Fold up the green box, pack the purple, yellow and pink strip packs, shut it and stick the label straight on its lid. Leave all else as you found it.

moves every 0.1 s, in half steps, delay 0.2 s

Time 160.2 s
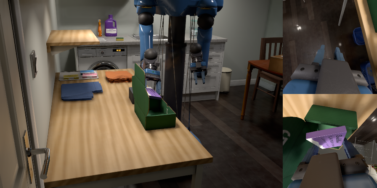C520 R517628594504580440588525540083e512614705 L594627643508582443401514507036e613631731

R509506431498518469500
R504502458498510482500
R502500482
R501498496498502498500
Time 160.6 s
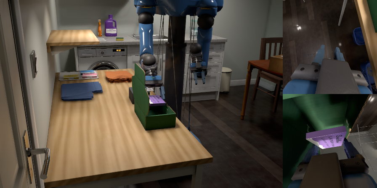C520 R520631576515577438597502526083e511603691 L594627642508582443401514507036e613631731

hold
hold
R498516500
R498536500
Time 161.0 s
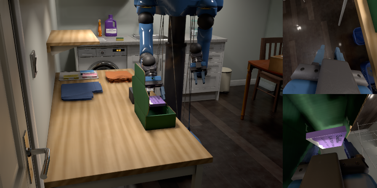C520 R521630575515577438597500525083e510601690 L594627643508582443401514507036e613631731

R498560502
R498574502500502500500
R500578502
R500570500
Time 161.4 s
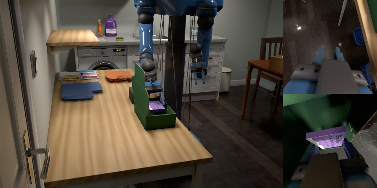C520 R520640575515577438597500524083e510602691 L594627643508582443401514507036e613631731

R500550500
R500526500
R500510502
hold
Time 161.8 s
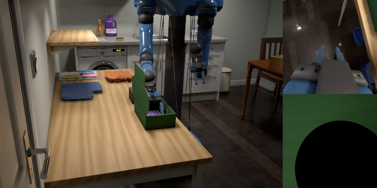C520 R520653575515577438597500524083e510602691 L594627642508582443401514507036e613631731

hold
hold
R500500500500500500511
hold
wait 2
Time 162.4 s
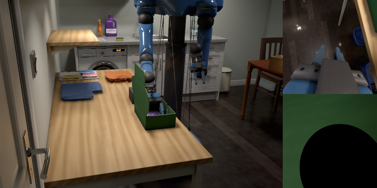C520 R520654575515577438597500524083e510603691 L594627643508582443401514507036e613631731

R500496500
R500484500
R500470500
R500448500
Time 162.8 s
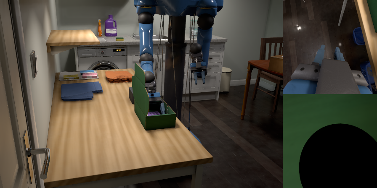C520 R520654575515577438597500524094e510603691 L594627643508582443401514507036e613631731

R502426502
R503418510500498502500
R505424525501494504500
R505438553503490510500
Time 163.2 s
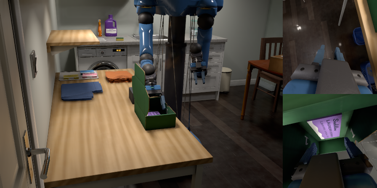C520 R520641575515577437597501524094e510603692 L594627642508582443401514507036e613631731

R503454583502486518500
R495470608501482524500
R487478621502480527500
R475484624502478529500
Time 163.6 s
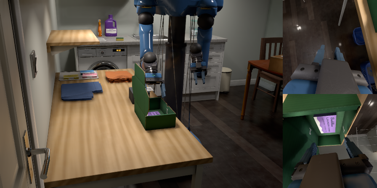C520 R521628589512578439594510532094e511609698 L594627642508582443401514507036e613631731

R463486620502478529500
R452490617504478529500
R440492613504478531500
R430492610502476533500
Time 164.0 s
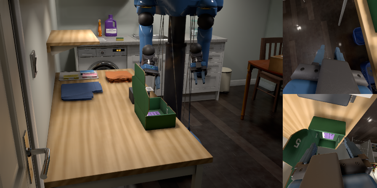C520 R514624616505581441584529546094e510621715 L594627643508582443401514508036e613631731

R423494607504476533500
R415496601506476533500
R410498595506476533500
R405502590506478533500
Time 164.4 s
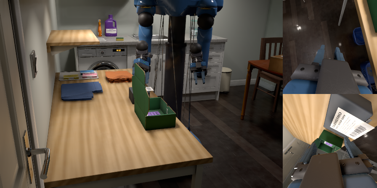C520 R498623639496581442565546560094e507627731 L594627643508582443401514508036e613631731

R401506587507480535500
R400510585510484534500
R398514583512486530500
R396518583514488528500
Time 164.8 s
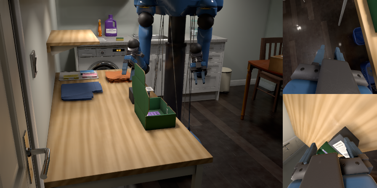C520 R478623659485581444541557571094e505630745 L594627643508582443401514508036e613631731

R396520585516488528500
R398522585517490525500
R400524585517490523500
R401524587519490521500
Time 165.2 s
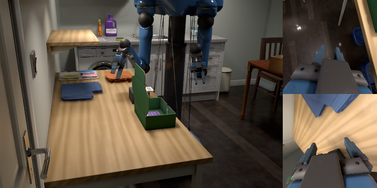C520 R456627677473582450522556580094e506631754 L594627643508582443401514508036e613631731

R401524589520490519500
R401524589520488517500
R403526588522488515500
R403526590520488513500
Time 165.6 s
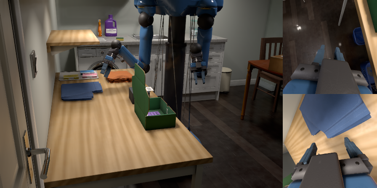C520 R435631696465584458508547588094e507632756 L594627643508582443401514508036e613631731

R401524589521488511500
R401526589521490511500
R403524588519490509500
R401524587519490507500
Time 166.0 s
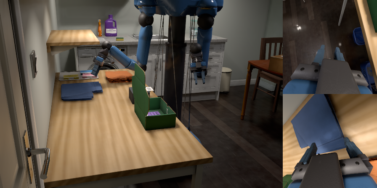C520 R414637715461586468496534594094e500631755 L594627643508582443401514508036e613631731

R400522585519490507500
R400520585517490506500
R399516587517490506500
R399512587517490506500
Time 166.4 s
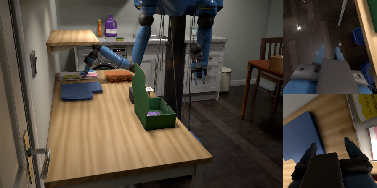C520 R393642733459588476487520597094e488629755 L594627643508582443401514508036e613631731

R401508587517490506500
R405502586516490504500
R414498581516490504500
R435496564513492506500
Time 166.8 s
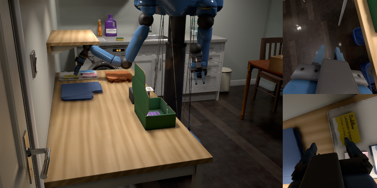C520 R371644752458589483478508597094e472624759 L594627643508582443401514508036e613631731

R458498543510494503500
R479498521
hold
hold
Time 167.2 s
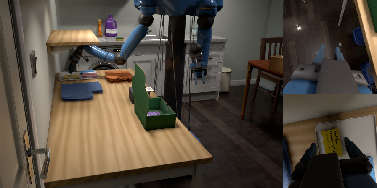C520 R359643763457589488473500596094e460617763 L593627643508582443401514508036e613631731

hold
R510510501
R520520503
R524534503
R520544503500498502500
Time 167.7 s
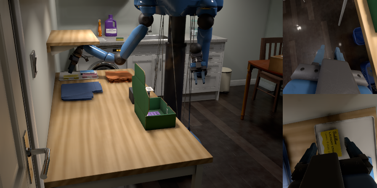C520 R360644764456589488473500596094e460617763 L594627643508582443401514507036e613631731

R514544502
R504532501
R500518500
hold
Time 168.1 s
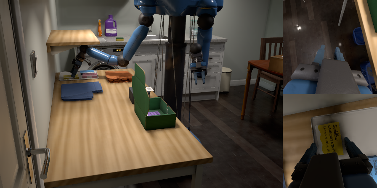C520 R364652764456589487472500596094e466621763 L594627643508582443401514507036e613631731

hold
hold
R500498500500500500497
R500498500500500500496
hold
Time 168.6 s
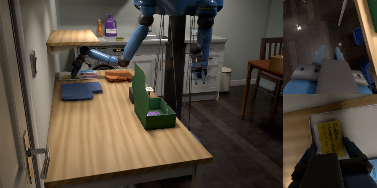C520 R364655764456589487472500596094e467621763 L594627643508582443401514507036e613631731

R500500500500500500497
hold
R500500500500500500497
hold
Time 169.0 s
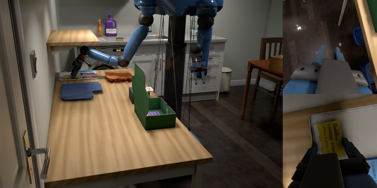C520 R364655764456589487472500596087e467621763 L594627643508582443401514507036e613631731

R500500500500500500497
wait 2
R500494500
R500484500
R505470495
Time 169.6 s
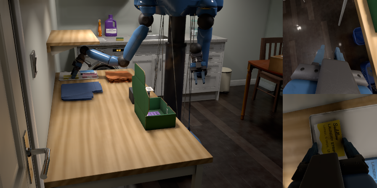C520 R364655764456589487472500596083e467621763 L594627643508582443401514507036e613631731

R514458486500496500500
R533458468500490502500
R554468445499484506500
R573478425497478506500
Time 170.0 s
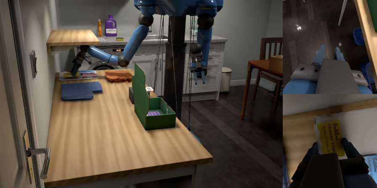C520 R366648762456589487470499595083e467621762 L593627643508582443401514507036e613631731

R582480416497476506500
R589480413499474506500
R591482413499472508500
R591482413497472508500
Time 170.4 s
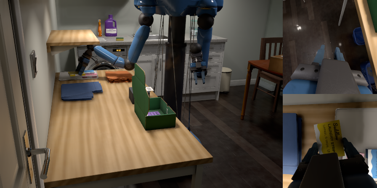C520 R382642746454586479455499589083e478626759 L594627643508582443401514507036e613631731

R592480416497472508500
R592480416497470508500
R593480414497468508500
R591478412497466508500
